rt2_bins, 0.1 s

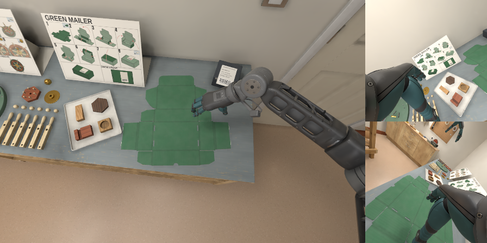R 493 -105 994, 5 0 -100, -1 100 0, 96, tips 15 -12 123, 21 106 124, 4 106 125, -13 107 122. L 400 495 1211, 0 0 -100, -100 0 0, 96, tips 15 12 123, 21 -106 124, 4 -106 125, -13 -107 122. Base. Head 0 69. Camera 216 0 1617, 36 0 -93, 0 -100 0

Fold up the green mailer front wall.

0 128 135 117 128 128 128 0 128 128 128 128 128 128 128 128 128 128 128 128 124 114 118 128 121 124 33 128 126 128 128 132 128 128 131 128 128 131 128 128 128 128 128 128
